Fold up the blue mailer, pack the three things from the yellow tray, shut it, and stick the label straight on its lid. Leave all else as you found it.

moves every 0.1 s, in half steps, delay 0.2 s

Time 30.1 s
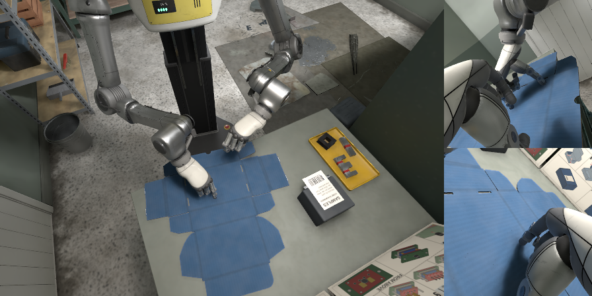C559 R472689324501600498570498429069t509490632i517604636m507547580r489544571e387652398 L505671355475594476569535564030t514481622i516417624m507453580r489456571e565646464

L548546513e513492525
L519558506
L504554503
L496542502
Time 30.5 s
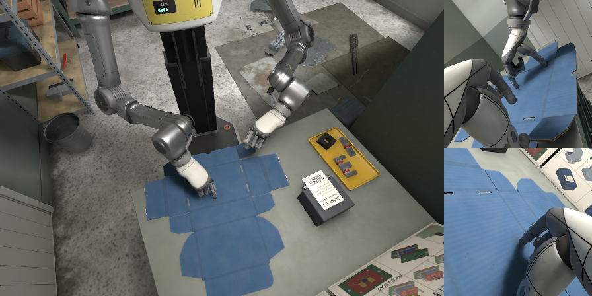C559 R472689324501600498571498429069t509490632i517604636m507547580r489544571e387652398 L519679359475594476568535564030t514481622i516417624m507453580r489456571e570643470

L498528501
L498514501
L498504501
hold
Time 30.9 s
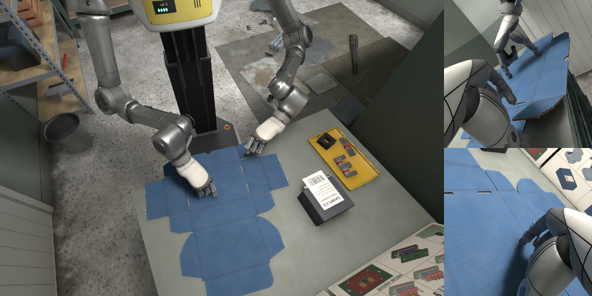C559 R472689324501600498571498429069t509490632i517604636m507547580r489544571e387652398 L519686359475594476568535564030t514481622i516417624m507453580r489456571e569644470

Ri500494502
hold
hold
Ri501496501
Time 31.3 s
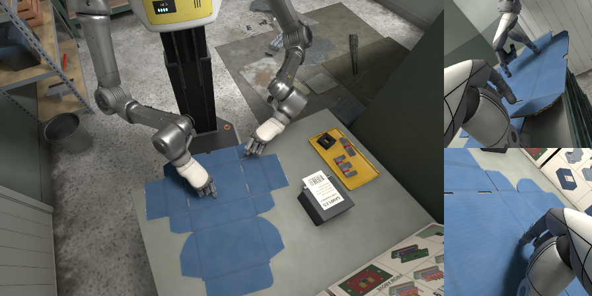C559 R472689324501600498571498429068t509490632i516603637m507547580r489544571e387652398 L519686359475594476568535565030t514481622i516417624m507453580r489456571e569644470

Ri501498500 L496498502
Ri501500500
Ri501502499
Ri500504499
Ri500506498
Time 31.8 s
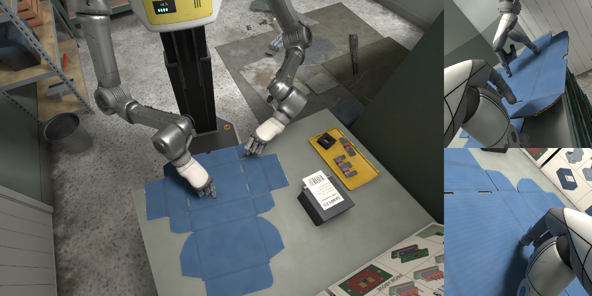C559 R472689324501600498571498429068t509491632i516604637m507547580r489544571e387652398 L518686359475594476568535564030t514481622i516417624m507453580r489456571e568644470

Ri500507498 L497500499
Ri501508498 L486502496
Ri501509497 L475506491
Ri500510497 L469504489
Ri500508497 L471496493
Ri500508497 L469474494
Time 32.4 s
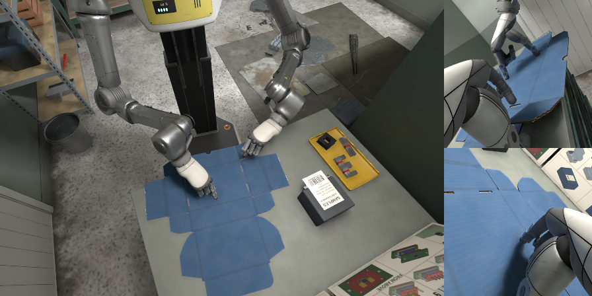C559 R472689325500600499571499429070t509491633i517609635m507547580r489544571e387652398 L514687357475594476568535565030t514481622i516417624m507453580r489456571e566646468

Ri500505498 L468454495
Ri500505498 L454448490
L441458486e464520471
L431476485e452526469
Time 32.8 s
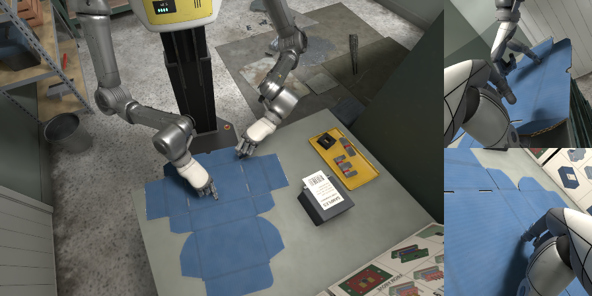C559 R472689325500600499571500429072t509491633i517613634m507547580r489544571e388652397 L506679355475594476568535565031t514482622i516417624m507453580r489456571e563648466

L426490485e446526470
L428508484e445526473
L432526486e445524477
Ri500503499 L447536490e455518488
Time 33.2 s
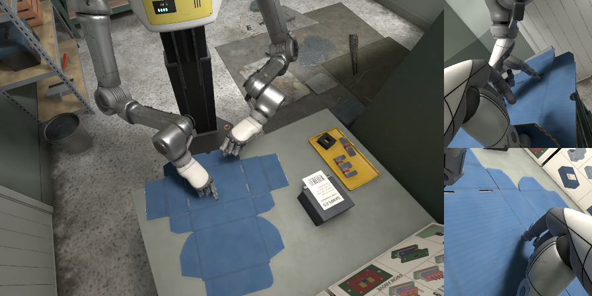C559 R472689325500600499571500429072t509491633i517613634m507547580r489544571e388652398 L492678352475594477568534565031t514482622i516417624m507453580r489456571e552653460

L465538494e467512493
L478532498t500499500e478508498
Ri500501500 L486524499e486504499
Ri500499500 L493512499e492502498
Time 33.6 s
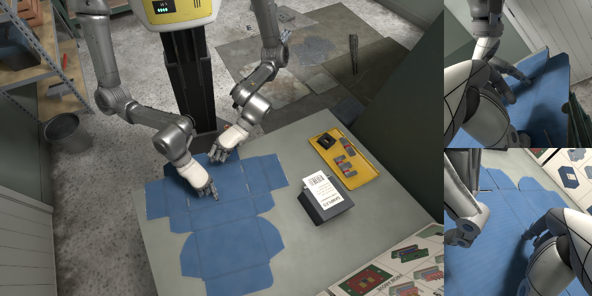C559 R472689324500600499571500429074t509491633i517616633m507547580r489544571e388652397 L485685350475594477568534564030t514481622i516417624m507453580r489456571e545656458

hold
Ri500498501
hold
Ri500497501 Lt500500501
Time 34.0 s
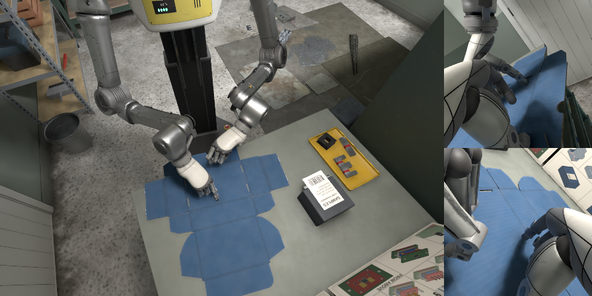C559 R472689324500600500571500429073t509491633i517615633m507547580r489544571e388652397 L484686350475594476568534564030t515481622i516417624m507453580r489456571e544656458

L498492501
Ri499497501 L500460500
L504426495t500501500
Ri500497501 L521418480
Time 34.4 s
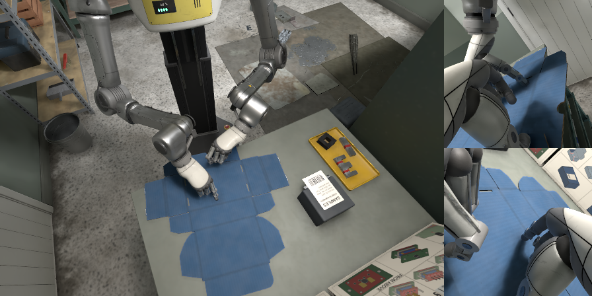C559 R472689324500600499571500429073t509491633i516614634m507547580r489544571e388652397 L484683350475594476568534564030t514481623i516417624m507453580r489456571e544656458

L538432461
L557460440e542470439
Ri500498500 L570482427e541466437
L576494421e540462435
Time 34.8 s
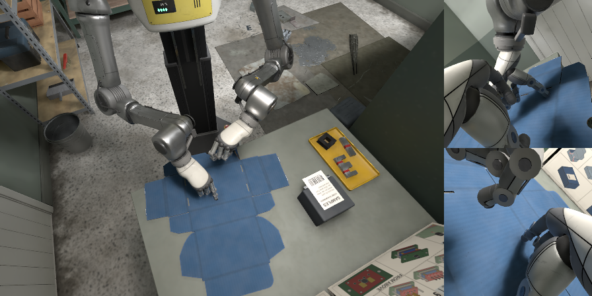C559 R472689324500600499571500429072t509491633i516612634m507547580r489544571e388652398 L492670343475594476568534564031t514482623i516417624m507453580r489456571e551652449

Ri500497501 L579496422e539460436
Ri500496501 L580500424e536460440
Ri500494502 L581506427e531460443
Ri501493502 L584512433e525460446
